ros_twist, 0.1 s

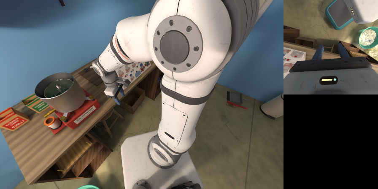R 355 169 201, -8 -14 -99, -86 51 0, 50. Base. Camera -4 132 689, 59 -15 -80, -24 -97 0

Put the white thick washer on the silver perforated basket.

twist: {linear: {x: 0.000, y: 0.000, z: 0.000}, angular: {x: 0.00, y: 0.00, z: -0.09}}
gripper: {position: 0.050}
cmd_vel: {linear: {x: 0.209, y: -0.004}, angular: {z: -0.56}}
